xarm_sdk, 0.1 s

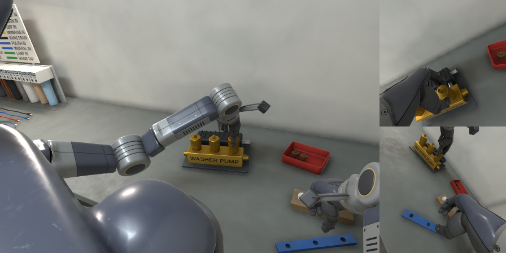R 447 -340 95, 0 0 -100, 84 54 0, 28, tips 15 26 125, 24 68 126, 7 69 126, -10 41 66, -22 39 59. L 639 -39 108, 0 -1 -100, -92 -39 0, 30, tips 15 -25 124, 24 -69 125, 6 -70 125, -10 -41 57, -22 -41 52. Base. Camera -1 -333 594, 69 51 -51, 54 -84 -11
right.set_servo_cartesian([447.3, -339.7, 95.4, 179.8, -0.1, 122.8])
right.set_gripper_position(245)
right.move_thumb(14.9, 25.5, 124.7)
right.move_index(24.0, 67.8, 125.5)
right.move_middle(6.8, 68.6, 125.7)
right.move_ring(-9.7, 40.5, 66.0)
right.move_little(-21.5, 39.3, 59.1)
left.set_servo_cartesian([639.0, -39.4, 108.3, -179.9, -0.5, -67.0])
left.set_gripper_position(265)
left.move_thumb(15.3, -24.7, 123.8)
left.move_index(23.8, -69.0, 125.2)
left.move_middle(5.9, -70.3, 125.0)
left.move_ring(-9.8, -40.9, 57.3)
left.move_little(-21.5, -41.1, 51.5)
base.move(0.0, 0.0, 0.0)

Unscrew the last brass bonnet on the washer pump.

right.set_servo_cartesian([447.0, -339.2, 95.7, 179.8, -0.1, 122.8])
right.move_thumb(14.8, 25.7, 124.7)
right.move_index(24.0, 67.9, 125.5)
right.move_middle(6.7, 68.6, 125.7)
right.move_ring(-9.8, 40.6, 65.8)
right.move_little(-21.4, 39.3, 59.2)
left.set_servo_cartesian([638.2, -38.6, 108.6, -180.3, 0.0, -47.3])
left.set_gripper_position(133)
left.move_thumb(15.9, -35.6, 121.3)
left.move_index(22.8, -62.4, 123.7)
left.move_middle(5.9, -64.2, 123.0)
left.move_ring(-10.4, -40.8, 57.4)
left.move_little(-21.2, -41.1, 51.3)
base.move(0.1, 0.0, 0.0)
